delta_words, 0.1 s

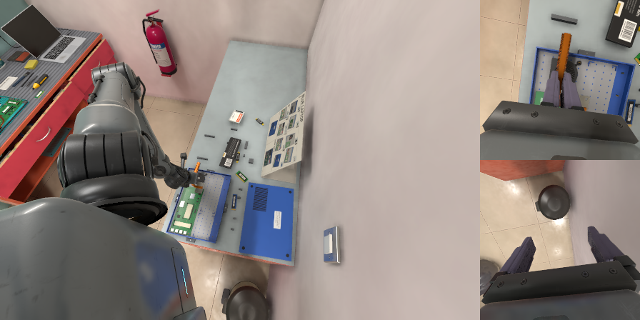R 31 800 -288, 10 99 7, 98 -9 -17, 94. L -226 882 367, 8 91 41, 98 0 -20, 10. Base. Head 70 63. Camera 960, 0 89 46, 100 0 0

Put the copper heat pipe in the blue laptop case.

R right 0 L left 35 down 12 near 25 ccw 1 close 9 B500500500 E500500
